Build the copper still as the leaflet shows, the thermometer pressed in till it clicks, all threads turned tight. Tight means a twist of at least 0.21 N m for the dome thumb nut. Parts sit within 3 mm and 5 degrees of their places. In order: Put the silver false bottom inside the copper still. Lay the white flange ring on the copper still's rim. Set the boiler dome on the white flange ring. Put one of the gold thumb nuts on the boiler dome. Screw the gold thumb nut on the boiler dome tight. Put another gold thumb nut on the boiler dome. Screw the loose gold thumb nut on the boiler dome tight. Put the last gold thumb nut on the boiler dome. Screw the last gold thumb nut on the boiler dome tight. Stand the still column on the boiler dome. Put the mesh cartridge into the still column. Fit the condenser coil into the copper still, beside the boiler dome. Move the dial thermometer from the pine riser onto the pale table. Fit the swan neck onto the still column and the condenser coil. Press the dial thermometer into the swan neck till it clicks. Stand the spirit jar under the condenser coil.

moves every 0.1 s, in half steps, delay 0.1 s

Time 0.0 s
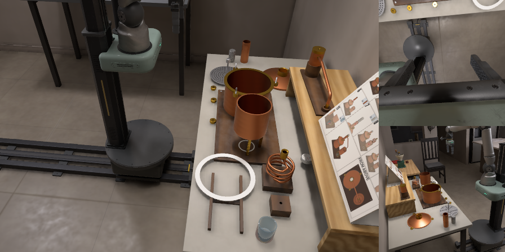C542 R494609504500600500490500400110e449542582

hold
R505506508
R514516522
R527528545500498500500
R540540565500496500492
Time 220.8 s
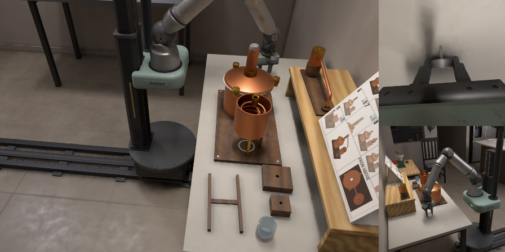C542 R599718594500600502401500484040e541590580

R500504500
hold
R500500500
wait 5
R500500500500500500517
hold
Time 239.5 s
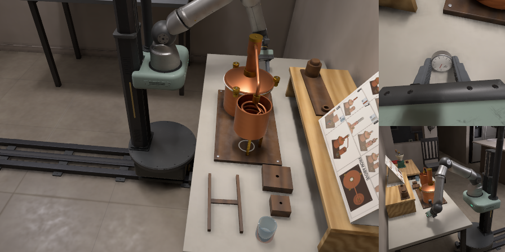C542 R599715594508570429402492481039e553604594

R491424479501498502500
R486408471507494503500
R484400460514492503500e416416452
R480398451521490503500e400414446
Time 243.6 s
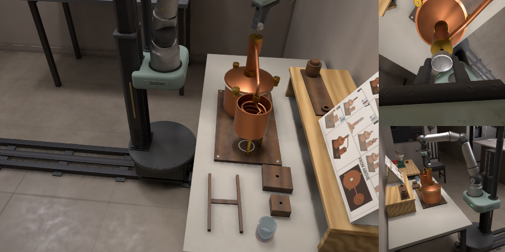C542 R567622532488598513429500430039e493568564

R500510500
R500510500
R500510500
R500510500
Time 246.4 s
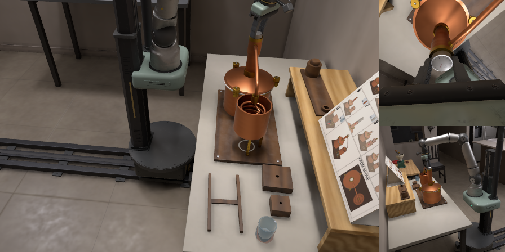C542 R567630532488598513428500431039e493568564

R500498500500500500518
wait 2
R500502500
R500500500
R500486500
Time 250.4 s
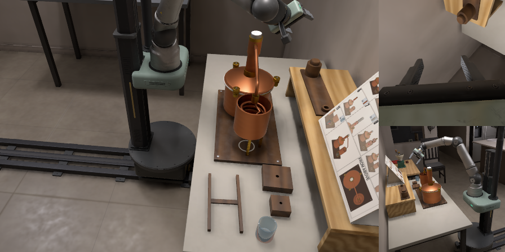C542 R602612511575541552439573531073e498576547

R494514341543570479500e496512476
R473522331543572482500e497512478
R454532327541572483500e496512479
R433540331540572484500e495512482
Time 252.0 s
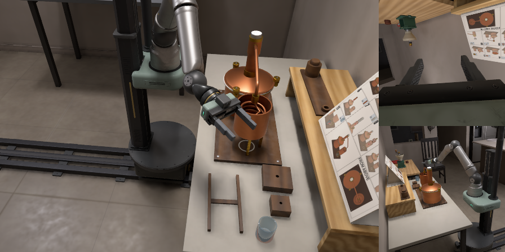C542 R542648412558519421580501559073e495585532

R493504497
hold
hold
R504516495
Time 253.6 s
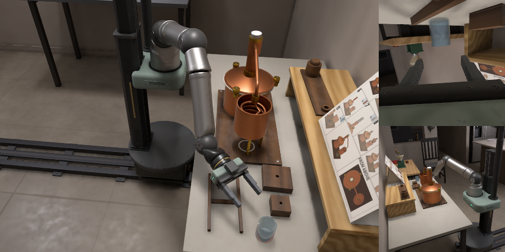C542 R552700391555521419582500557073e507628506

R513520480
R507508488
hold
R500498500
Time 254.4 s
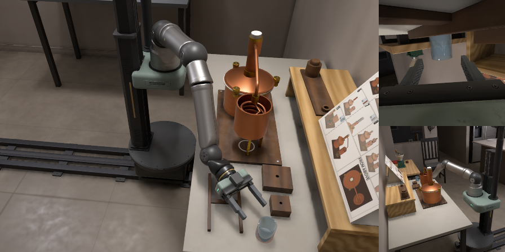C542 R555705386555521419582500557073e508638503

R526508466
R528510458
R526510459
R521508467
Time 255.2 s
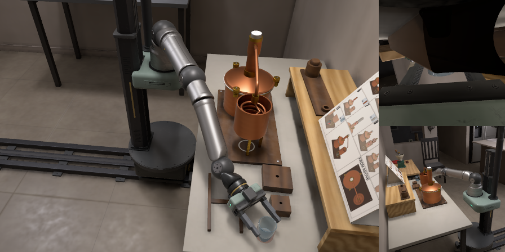C542 R564708374555521419583500556073e507661501

hold
R500502500500500500477
R500500500
hold
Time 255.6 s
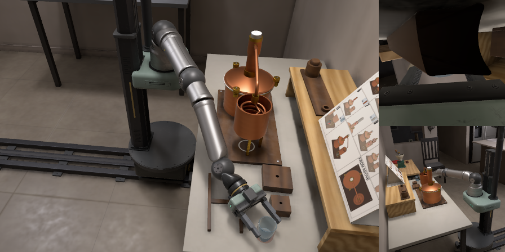C542 R564708373555521419583500556073e507663501

hold
hold
R500500500500500500497
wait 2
R499484506
R494468513
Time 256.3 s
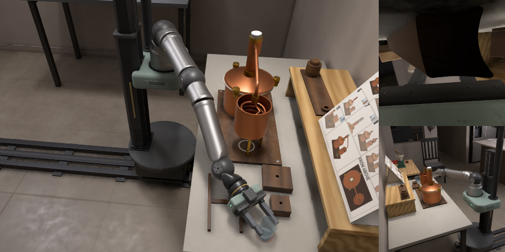C542 R564708373555521419583500556052e507663501

R487456532500496500500
R479460552500492500500
R472464574500484500500
R466474594500476500500e482392519
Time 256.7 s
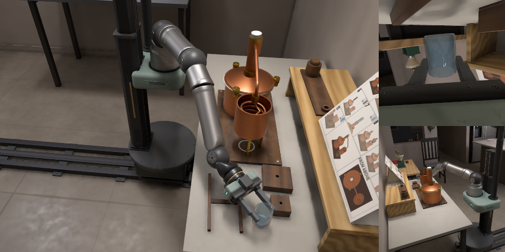C542 R561699382558521421581500559052e507643502

R462482606500470500500
R462490613500468500500
R458496616502464499500
R460498617502462499500
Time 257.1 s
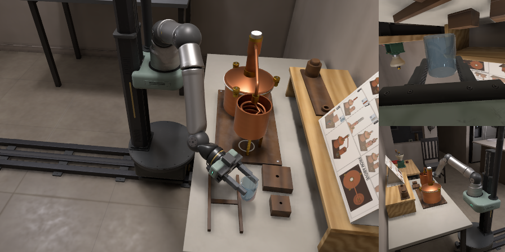C542 R552696405573520435566500575052e502622506

R460500617500462500500
R460502617500462500500
R460502617500462500500
R461504619500462500500
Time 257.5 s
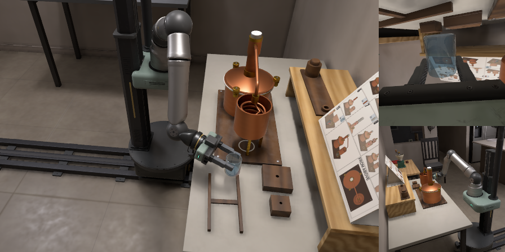C542 R543696431588521457544500590052e494612509

R463506619502464499500e484482508
R467508615503468501500
R476512602501472502500
R482512586500476500500
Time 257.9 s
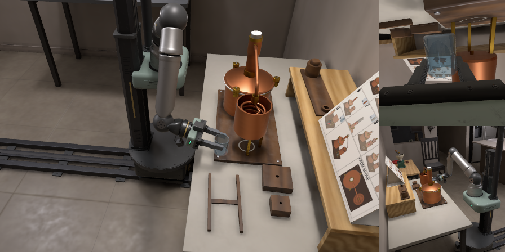C542 R536697456595521479521500598052e489606512

R495516570500482500500
R506518556500490500500
R514518539
R515516523
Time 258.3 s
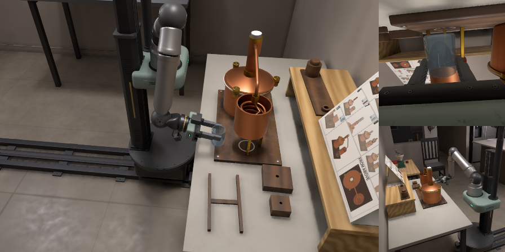C542 R535700470597521489511500599052e489605512

hold
R502502503
R500500500
hold
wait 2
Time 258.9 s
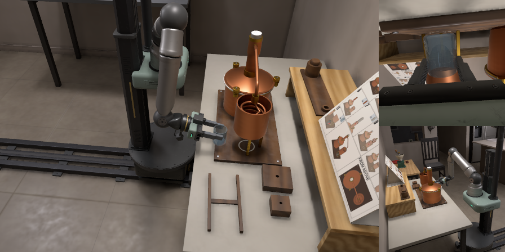C542 R537702472597521489511500599052e490606512

R515502497
R533506495
R544508495
R548506493500500500500
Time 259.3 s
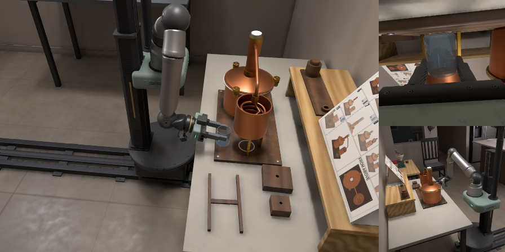C542 R541703471597521490511500599052e492607512

R551504493
R549502494
R547500495
R547502495
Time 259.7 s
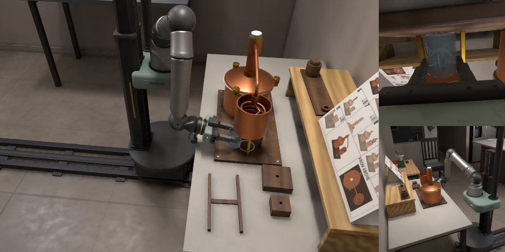C542 R552704470597521490510500599052e496608512

R543502496
R537500495
R529498498
R521500499
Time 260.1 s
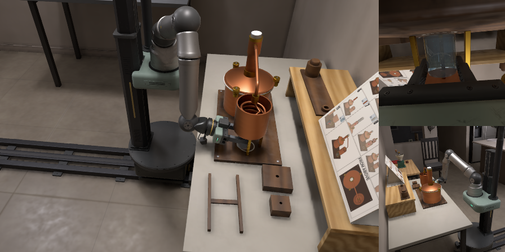C542 R561704469597521490510500599052e501609513

R513504498
R508506497
hold
hold
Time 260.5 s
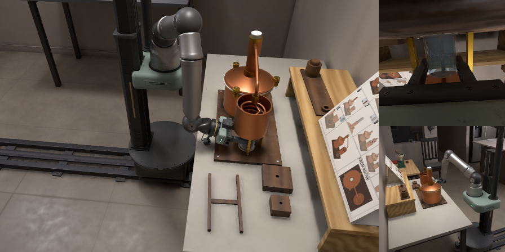C542 R564705469597521490510500599052e502610513

hold
R498502501500498500511
hold
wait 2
R494500502
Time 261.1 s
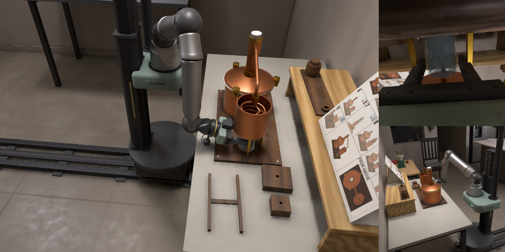C542 R564705469597521491510500600063e502611512

R481500503
R466498503
R457498504e488494500
R453496505
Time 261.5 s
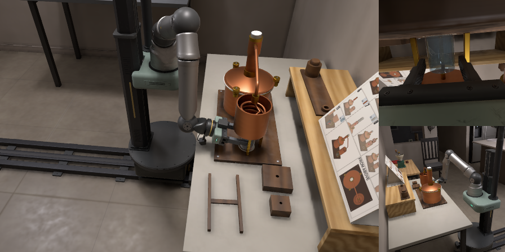C542 R557705469597521490510500600063e500610512

R453492505
R452480503
R453468505
R450458504
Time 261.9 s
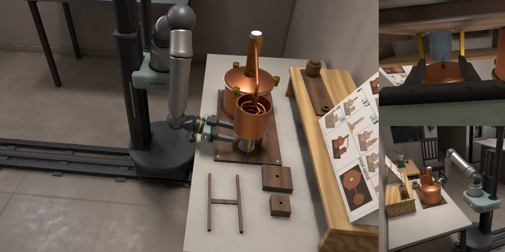C542 R548702470597521490510500600063e496608513

R451452506
R454452506
R457456504
R466466503
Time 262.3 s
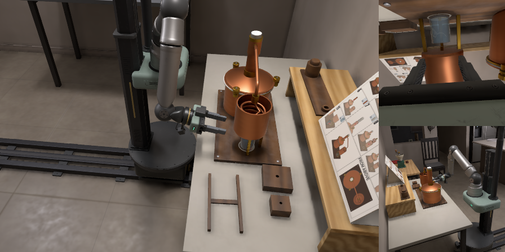C542 R537691472597521490510500600063e490599517

R477476501
R487486502
hold
hold
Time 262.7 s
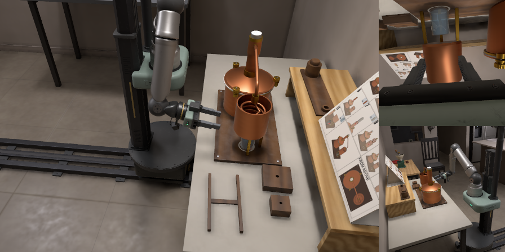C542 R533687472597521490510500600063e487595520

hold
hold
hold
hold
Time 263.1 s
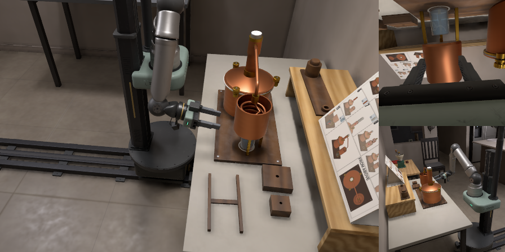C542 R533687472597521491510500600063e487595520

hold
hold
hold
hold
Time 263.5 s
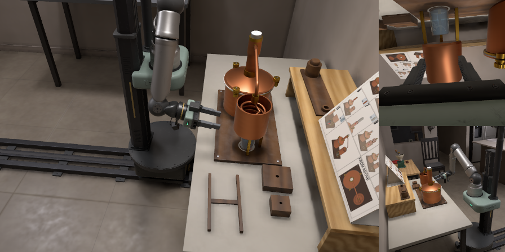C542 R533687472597521491510500600063e487595520

done
